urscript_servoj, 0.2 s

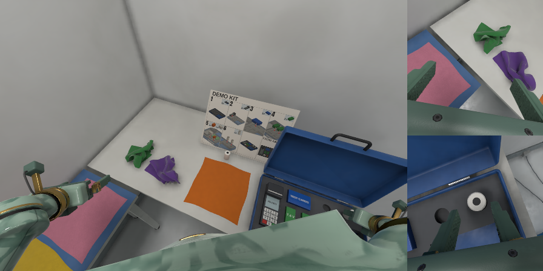R joints -50 26 34 97 47 -44 32, 113 -603 86, 35 -33 -88, -68 -74 1, 46. L joints -19 37 -2 141 40 -88 56, 353 298 278, 67 0 -74, -1 -100 -1, 110. Torso joints 517. Base. Head -12 52. Camera 95 -15 749, 61 -12 -78, -20 -98 0
servoj([-0.8732, 0.4573, 0.5877, 1.6951, 0.8257, -0.7668, 0.5614]) # right
rq_move(149) # right
servoj([-0.3354, 0.6400, -0.0382, 2.4650, 0.7050, -1.5424, 0.9715]) # left
rq_move(0) # left
set_torso([0.517])
set_base([0.000, 0.000, 0.0000])
set_head([-0.2011, 0.9001])

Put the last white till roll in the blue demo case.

servoj([-0.9083, 0.3998, 0.6083, 1.8504, 0.7835, -0.8658, 0.6399]) # right
servoj([-0.3341, 0.6399, -0.0387, 2.4642, 0.7059, -1.5430, 0.9715]) # left
set_base([0.000, 0.000, -0.0002])
